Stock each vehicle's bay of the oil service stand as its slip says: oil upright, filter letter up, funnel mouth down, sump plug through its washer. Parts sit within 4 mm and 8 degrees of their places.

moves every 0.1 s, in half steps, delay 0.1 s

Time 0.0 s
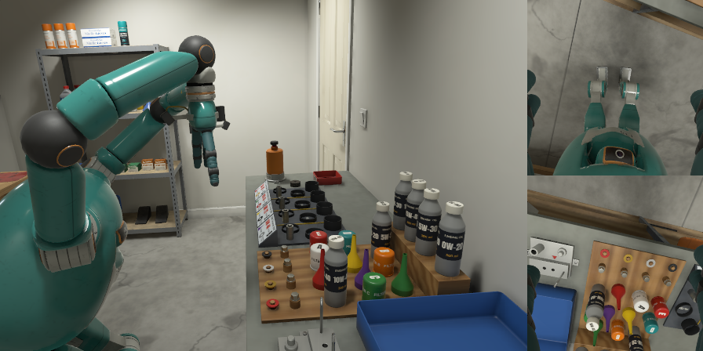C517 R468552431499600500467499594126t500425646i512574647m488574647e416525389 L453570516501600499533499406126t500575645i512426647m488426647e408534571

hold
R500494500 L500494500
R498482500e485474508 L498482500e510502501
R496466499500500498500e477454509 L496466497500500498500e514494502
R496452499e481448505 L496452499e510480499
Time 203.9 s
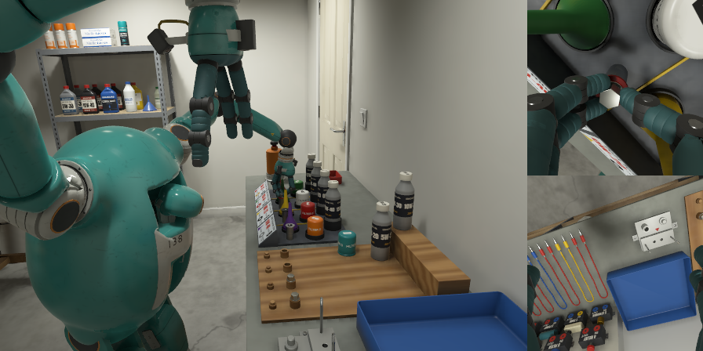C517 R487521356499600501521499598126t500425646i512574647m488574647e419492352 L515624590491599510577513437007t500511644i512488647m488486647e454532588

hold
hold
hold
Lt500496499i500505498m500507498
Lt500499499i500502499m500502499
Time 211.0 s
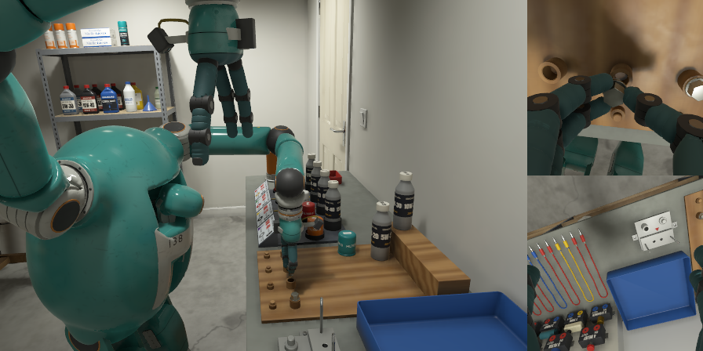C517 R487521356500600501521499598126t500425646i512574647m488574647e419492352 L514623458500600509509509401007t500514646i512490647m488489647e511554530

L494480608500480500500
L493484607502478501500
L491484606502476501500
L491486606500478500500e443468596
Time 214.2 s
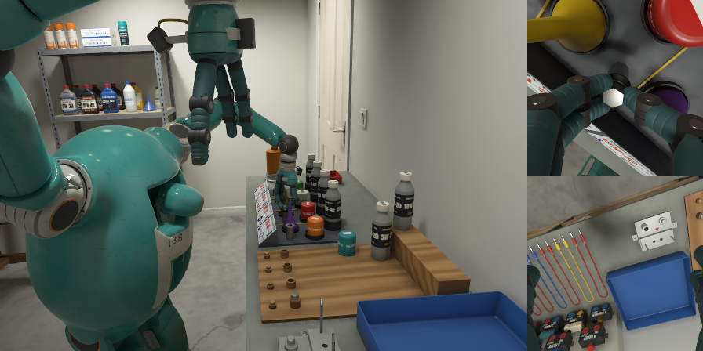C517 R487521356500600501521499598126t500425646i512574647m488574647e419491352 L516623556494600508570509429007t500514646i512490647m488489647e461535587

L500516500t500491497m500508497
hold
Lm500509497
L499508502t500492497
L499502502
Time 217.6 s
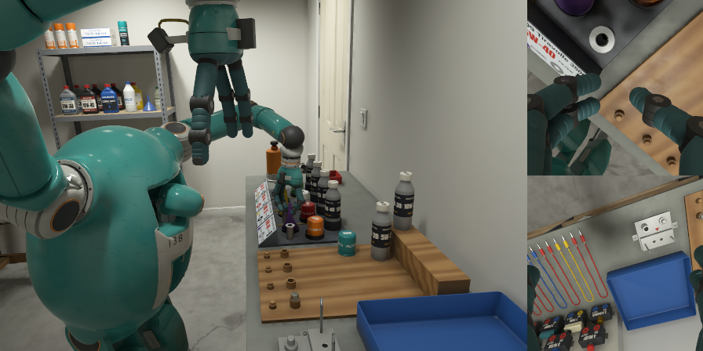C517 R487521356499600501521499598126t500425646i512574647m488574647e419491352 L516609508494600507571509430024t500521645i512480646m488480646e487541570

L499524395e564522420
L499522395498498499500
L500522397
L498526396
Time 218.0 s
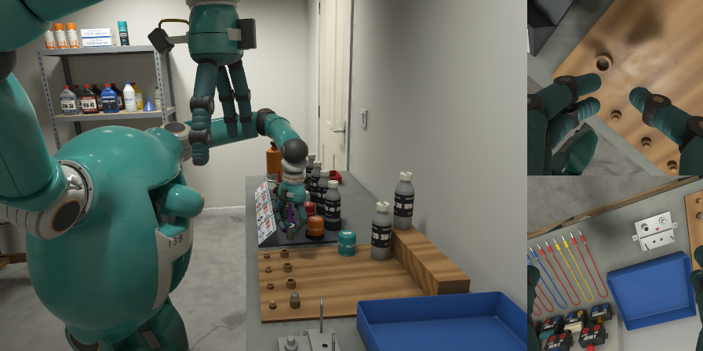C517 R487521356500600501521499598126t500425646i512574647m488574647e419492352 L516614483494600507571509430024t500521645i512480646m488480646e504548548

L499524395500498500500
L499522395
L498524396
L498524396
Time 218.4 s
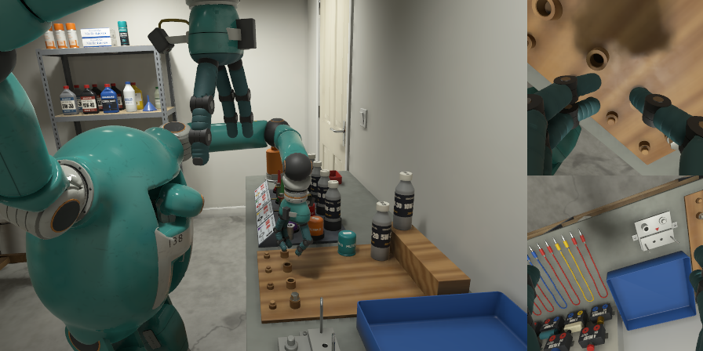C517 R487521356499600501521499598126t500425646i512574647m488574647e419492352 L516619463494600507572510431024t500521645i512480646m488480646e510553532

L500522397498498499500
L500522400
L498520418
L498514441
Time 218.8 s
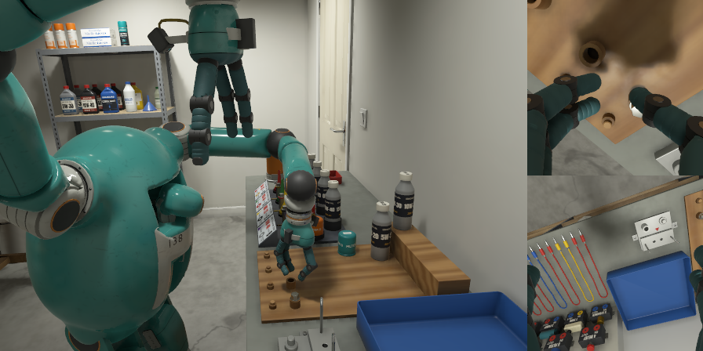C517 R487521356499600501521499598126t500425646i512574647m488574647e419492352 L516624441493600507572510432024t500521645i512480646m488480646e512557510

L499506468
hold
hold
hold
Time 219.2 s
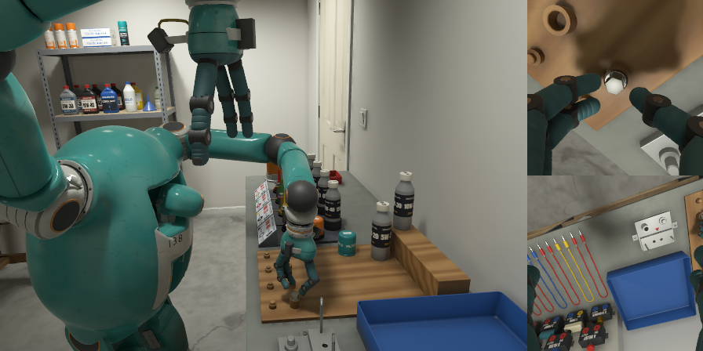C517 R487521356499600501521499598126t500425646i512574647m488574647e419492352 L515626433494600507572509432024t500521645i512480646m488480646e511559502

L502512501
L500522500
L500526500
L500522500
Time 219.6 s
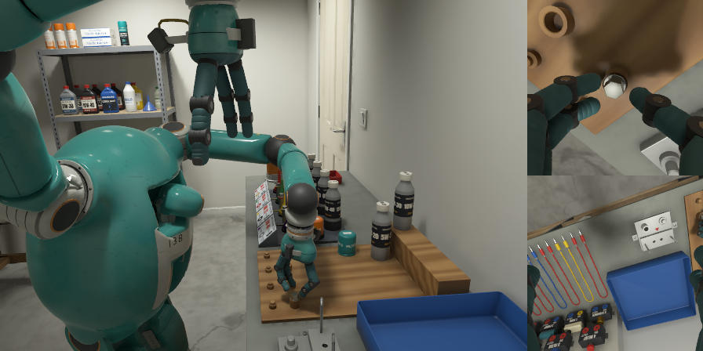C517 R487521356499600501521499598126t500425646i512574647m488574647e419492352 L516628433494600507572509432024t500521645i512480646m488480646e511560502

L499514502
hold
hold
hold
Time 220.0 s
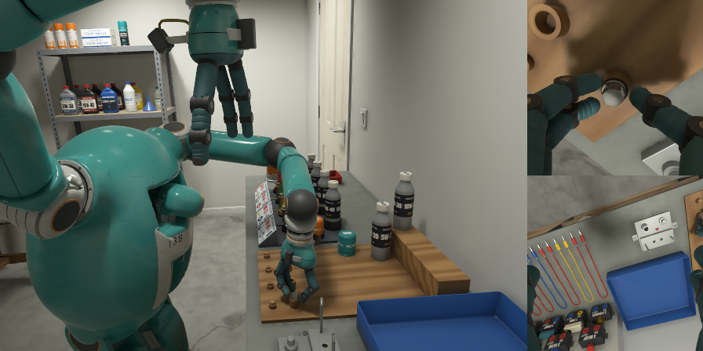C517 R487521356499600501521499598126t500425646i512574647m488574647e419492352 L515631433494600507572509432024t500521645i512480646m488480646e511562502

Lt500496500i500504500m500504500
hold
Lt500496500i500504500
Lt500496500i500504500m500504500
Lt500496500i500504500
Lt500496500i500504500m500504500
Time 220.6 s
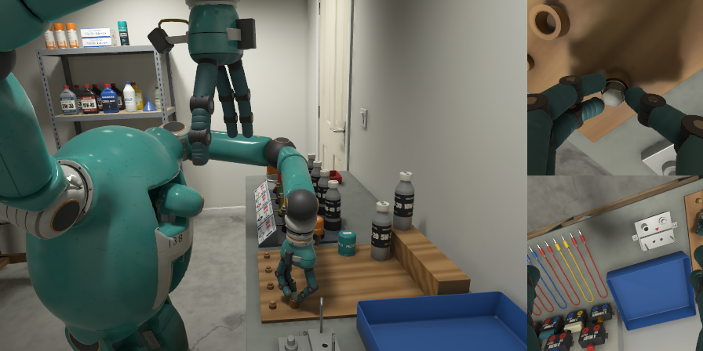C517 R487521356499600501521499598126t500425646i512574647m488574647e419492352 L515631433494600507572509432015t500516645i512485646m488484646e511562502

Lt500501500i500504500m500499500
Lt500501500i500504500m500499500
Li500505500
Li500505500
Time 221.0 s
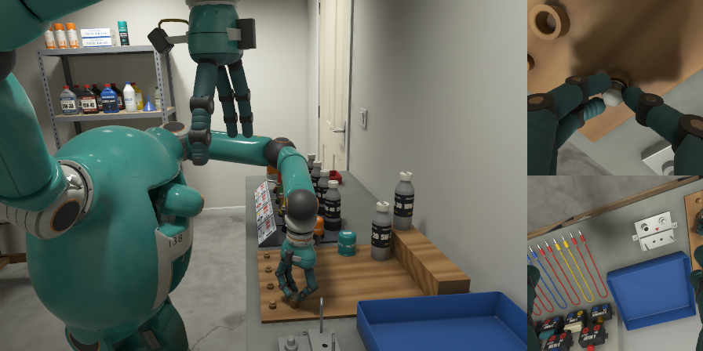C517 R487521356499600501521499598126t500425646i512574647m488574647e419492352 L515631433494600507572509432012t500516646i512489647m488484646e511562502

Li500505500
Lt500497499i500501499m500501500
Lt500494498i500502498m500504499
Lt500495498i500501498m500503499
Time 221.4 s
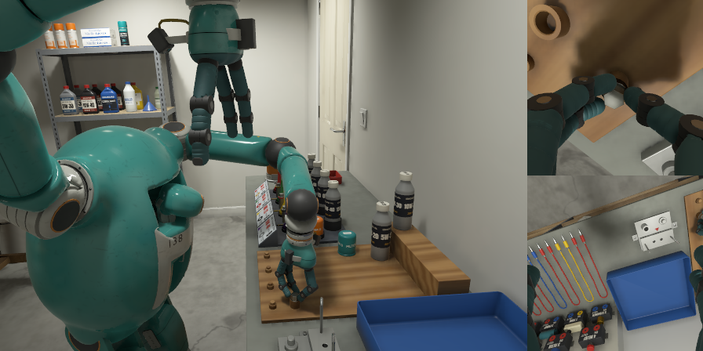C517 R487521356499600501521499598126t500425646i512574647m488574647e419492352 L515631433494600507572509432010t500516646i512493647m488484646e511562502

L500486500i500502499m500503499
L500460500t500496499i500503499m500504499
L502448523t500495498m500505498
L503458562
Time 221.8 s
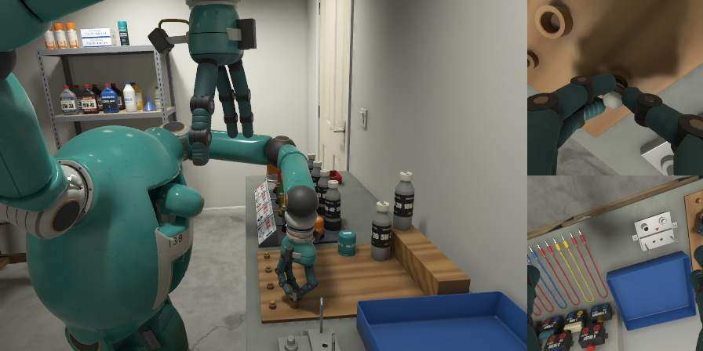C517 R487521356499600501521499598126t500425646i512574647m488574647e419492352 L516627433494600506572509432008t500514645i512493646m488485646e511560503

L504472593499502502500i500503499
L505480610
L504484612500502500500t500495498e490476608
L504488612t500494498i500504499m500505499
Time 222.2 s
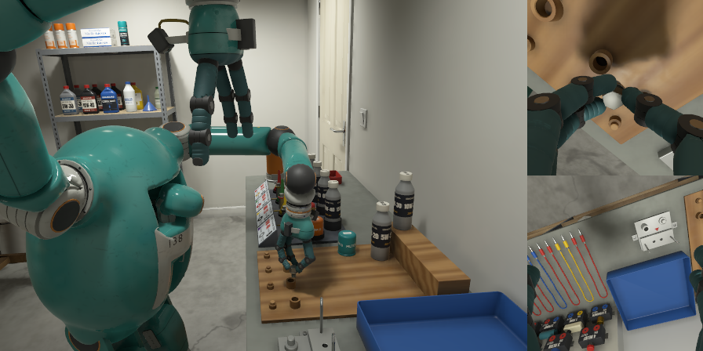C517 R487521356499600501521499598126t500425646i512574647m488574647e419492352 L516620450494600506572509431007t500514645i512493646m488485646e512555520

L504490612502502501500
L505490613502504501500m500506498
L504488612t500494498m500507498
L504488612t500493498
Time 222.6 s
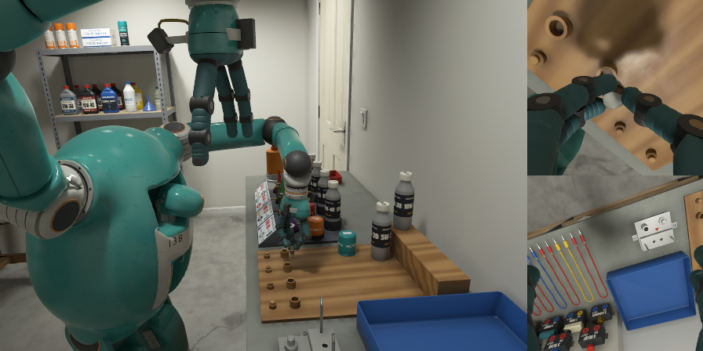C517 R487521356499600501521499598126t500425646i512574647m488574647e419492352 L517617478494600506570508429007t500513645i512493646m488485646e504550549

L503490614502502501500i500504498
L504490612
L505492610500502500500t500492497i500505498m500508497
L505494613500502500500
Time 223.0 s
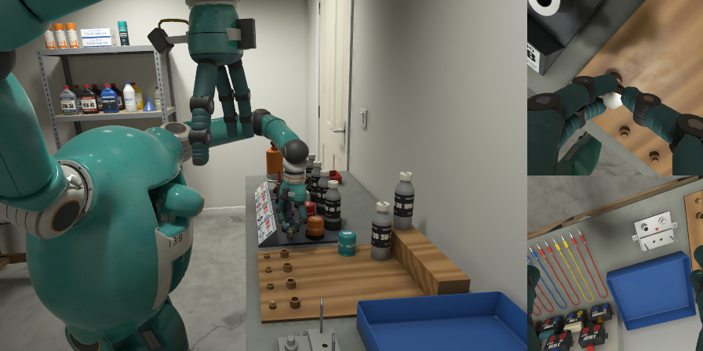C517 R487521356499600501521499598126t500425646i512574647m488574647e419492352 L517615499494600506570509429006t500513645i512494646m488485647e494546563

L503498602502502501500e437474557
L502504578502502501500e452476538
L501508546
L501504520
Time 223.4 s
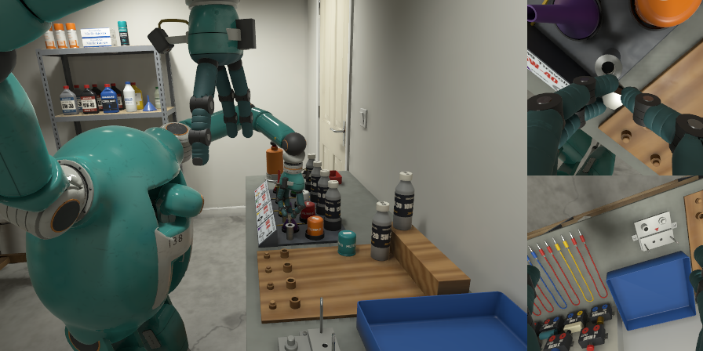C517 R487521356500600501521499598126t500425646i512574647m488574647e419491352 L518615521494600506569509428005t500513645i512495646m488485646e480540577

hold
Li500502500
hold
hold
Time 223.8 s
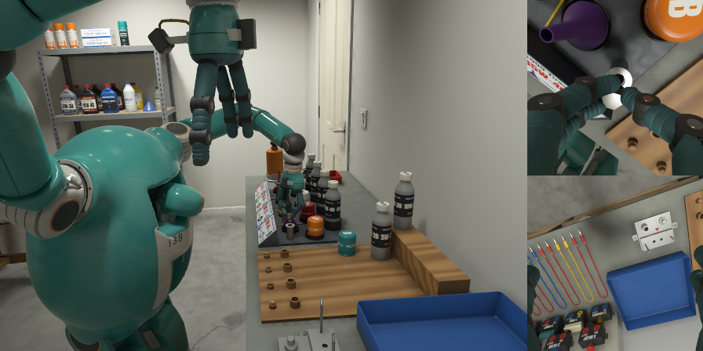C517 R487521356499600501521499598126t500425646i512574647m488574647e419491352 L518616522494600507568509428005t500512645i512496645m488485646e480540577

L501502498501500503500
L502504497498500506500
L504504498500500507500
L503506499500500507500
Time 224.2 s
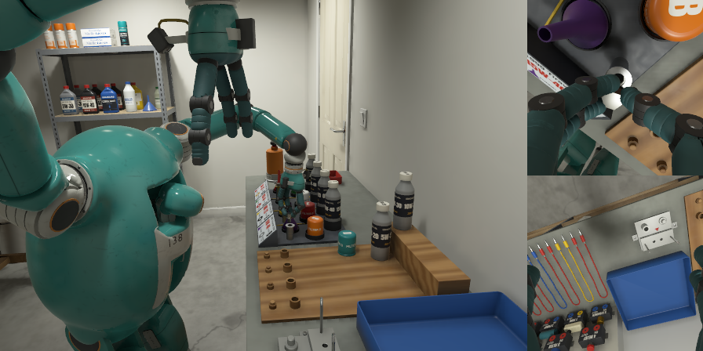C517 R487521356499600501521499598126t500425646i512574647m488574647e419491352 L518616522491599506568511428005t500512645i512496646m488485646e481541576

L501508498500500507500
L500508500500500507500
L500512500500500504500m500509497
L500518500
